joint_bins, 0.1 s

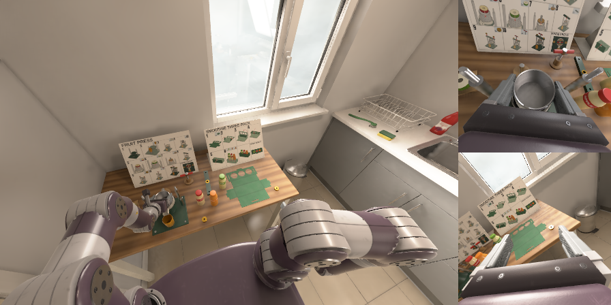R joints 110 4 82 102 -92 -73 -170, 210 -405 216, 92 -25 -29, -33 -90 -29, 94. L joints 3 14 80 76 161 44 4, 515 165 138, 79 -17 -59, -22 -98 0, 74. Torso joints 815. Base. Camera 17 -29 874, 67 -24 -71, -34 -94 0

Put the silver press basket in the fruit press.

128 128 128 128 128 128 128 255 128 128 128 128 128 128 128 234 128 128 128 128
